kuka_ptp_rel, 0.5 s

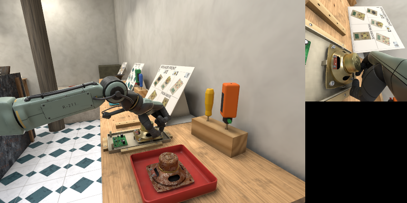R joints -27 -2 101 8 -48 -49, 555 257 31, 49 -12 -86, 42 90 11, 4, tips 22 40 128, 24 72 130, 8 53 88, -13 49 79. Torso joints 705. Base. Camera 514 -307 310, 1 97 -26, 100 -2 -4

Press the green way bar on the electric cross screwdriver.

PTP_REL {A1 -0.02, A2 0.21, A3 3.83, A4 -0.48, A5 -4.01, A6 0.74}
